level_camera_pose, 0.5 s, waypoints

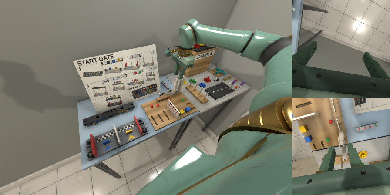R 178 357 489, 0 100 -1, -43 0 90, 30. L -497 279 35, 0 100 0, -81 0 -58, 110. Base. Camera 529, 0 74 67, 100 0 0
R545589372500600499457500590030 L376570259500600500419500442110 B500500500

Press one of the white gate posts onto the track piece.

R545594372500600500456500590030
